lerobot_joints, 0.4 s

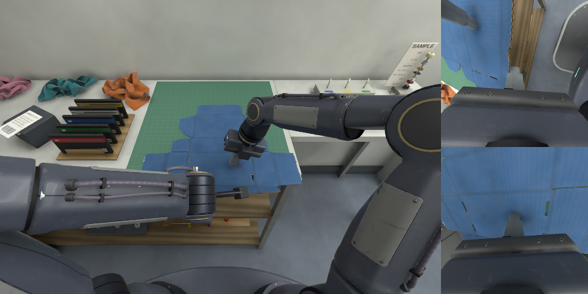R joints -10 31 11 99 -10 51 26, 456 -40 836, 1 31 -95, 0 -95 -31, 0. L joints -44 13 7 132 -53 45 -2, 323 42 853, 45 0 -89, -89 0 -45, 0. Torso joints 367. Base. Head 0 49. Camera 49 0 1378, 66 0 -75, 0 -100 0
{"right_j1.pos": -10.2, "right_j2.pos": 31.4, "right_j3.pos": 11.0, "right_j4.pos": 98.7, "right_j5.pos": -10.1, "right_j6.pos": 51.0, "right_j7.pos": 26.2, "right_grip.pos": 0, "left_j1.pos": -44.3, "left_j2.pos": 13.4, "left_j3.pos": 6.7, "left_j4.pos": 132.2, "left_j5.pos": -52.6, "left_j6.pos": 45.1, "left_j7.pos": -2.2, "left_grip.pos": 0, "t1.pos": 367.5, "forward.pos": 0.0, "left.pos": 0.0, "turn_left.pos": 0.0, "pan.pos": -0.1, "tilt.pos": 48.9}

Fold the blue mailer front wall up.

{"right_j1.pos": -9.8, "right_j2.pos": 32.1, "right_j3.pos": 11.1, "right_j4.pos": 98.9, "right_j5.pos": -10.1, "right_j6.pos": 50.7, "right_j7.pos": 25.5, "right_grip.pos": 0, "left_j1.pos": -39.2, "left_j2.pos": 16.3, "left_j3.pos": 4.6, "left_j4.pos": 123.7, "left_j5.pos": -51.5, "left_j6.pos": 45.0, "left_j7.pos": -12.1, "left_grip.pos": 0, "t1.pos": 367.0, "forward.pos": 0.1, "left.pos": 0.0, "turn_left.pos": 0.0, "pan.pos": -0.1, "tilt.pos": 48.9}
